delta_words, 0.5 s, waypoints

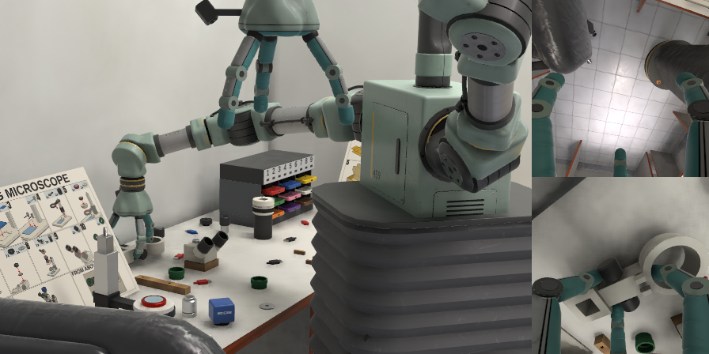R -311 602 1965, 0 100 1, 100 0 -1, 57, tips 0 -33 145, 39 23 146, -28 11 144. L 16 131 997, 1 100 0, -25 0 97, 142, tips 0 82 147, 71 -41 147, -71 -41 147. Base. Camera 638, 0 21 98, 100 -2 0

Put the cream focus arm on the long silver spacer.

R right 5 up 36 near 10 cw 5 tipleft 1 close 15t500514496i473482491m519496493 L right 0 tipaway 0 B500500500
